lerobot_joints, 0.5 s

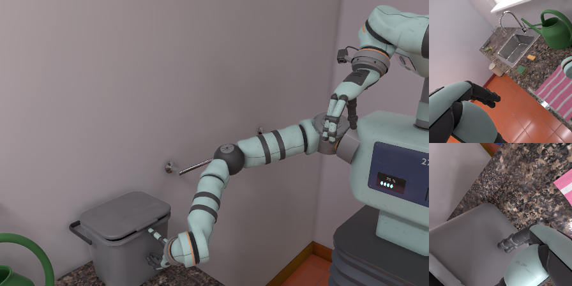R joints 65 52 -82 70 81 -122 -13, 512 -476 1053, 7 -100 5, 0 -5 -100, 75, tips 13 -5 104, 18 80 107, 4 84 105. L joints 135 35 -71 94 -121 120 -131, 338 -64 1437, 0 0 -100, -100 0 0, 81, tips 13 10 103, 18 -89 104, 3 -89 105. Torso joints 389. Camera 936 212 1635, -65 -67 -34, -72 70 0
{"right_j1.pos": 64.8, "right_j2.pos": 51.6, "right_j3.pos": -81.8, "right_j4.pos": 70.5, "right_j5.pos": 81.2, "right_j6.pos": -121.5, "right_j7.pos": -13.0, "right_grip.pos": 93, "right_thumb_x.pos": 12.6, "right_thumb_y.pos": -5.4, "right_thumb_z.pos": 104.3, "right_index_x.pos": 17.9, "right_index_y.pos": 80.4, "right_index_z.pos": 106.8, "right_middle_x.pos": 3.9, "right_middle_y.pos": 84.0, "right_middle_z.pos": 104.7, "left_j1.pos": 134.6, "left_j2.pos": 35.5, "left_j3.pos": -71.2, "left_j4.pos": 94.0, "left_j5.pos": -120.7, "left_j6.pos": 119.5, "left_j7.pos": -131.4, "left_grip.pos": 100, "left_thumb_x.pos": 12.7, "left_thumb_y.pos": 10.3, "left_thumb_z.pos": 103.3, "left_index_x.pos": 17.8, "left_index_y.pos": -89.0, "left_index_z.pos": 104.3, "left_middle_x.pos": 3.4, "left_middle_y.pos": -89.5, "left_middle_z.pos": 105.3, "t1.pos": 389.5}

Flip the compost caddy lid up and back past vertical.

{"right_j1.pos": 64.9, "right_j2.pos": 51.8, "right_j3.pos": -81.8, "right_j4.pos": 71.2, "right_j5.pos": 81.7, "right_j6.pos": -122.3, "right_j7.pos": -12.4, "right_grip.pos": 93, "right_thumb_x.pos": 12.3, "right_thumb_y.pos": -5.7, "right_thumb_z.pos": 104.2, "right_index_x.pos": 18.2, "right_index_y.pos": 84.0, "right_index_z.pos": 105.0, "right_middle_x.pos": 3.9, "right_middle_y.pos": 84.1, "right_middle_z.pos": 104.7, "left_j1.pos": 134.7, "left_j2.pos": 35.5, "left_j3.pos": -71.2, "left_j4.pos": 94.0, "left_j5.pos": -120.7, "left_j6.pos": 119.5, "left_j7.pos": -131.5, "left_grip.pos": 100, "left_thumb_x.pos": 12.7, "left_thumb_y.pos": 10.3, "left_thumb_z.pos": 103.3, "left_index_x.pos": 17.8, "left_index_y.pos": -89.0, "left_index_z.pos": 104.3, "left_middle_x.pos": 3.4, "left_middle_y.pos": -89.5, "left_middle_z.pos": 105.3, "t1.pos": 389.5}
